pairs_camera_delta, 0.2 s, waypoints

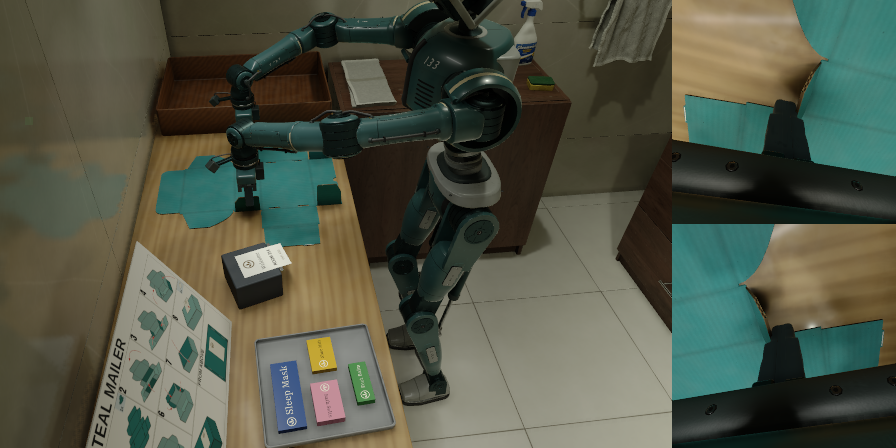R -273 -257 1698, 0 76 65, -14 -64 75, 0. L -231 -62 1473, -2 75 66, -13 -65 75, 0. Base. Camera 986, 1 -75 -66

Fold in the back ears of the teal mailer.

R: position x=+3 y=+17 z=-21 rotation rx=-3.4 ry=+0.3 rz=-0.4 grip=+1 | L: position x=-3 y=-18 z=+20 rotation rx=+3.2 ry=-0.2 rz=+0.3 grip=+1 | base forward=+0 left=+0 turn_left=+0.0
